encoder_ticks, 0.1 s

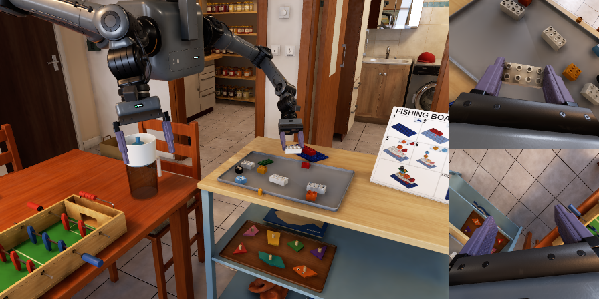R joints 30 115 -39 127 -61 0 -24, 342 -528 308, 28 -13 -95, -62 -78 -8, 94. L joints 42 62 -77 105 -22 -1 -128, 472 172 95, 38 -66 -65, -87 -49 -1, 62. Torso joints 496. Base. Camera 828 -1034 591, -45 81 -38, 87 48 -2
2388,3357,1610,3497,1358,2044,1773,94,2524,2750,1173,3244,1803,2041,592,62,496,0,0,2048

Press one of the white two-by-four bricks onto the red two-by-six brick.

2387,3356,1611,3497,1357,2043,1774,94,2469,2824,1188,3280,1883,2008,635,52,496,0,0,2048
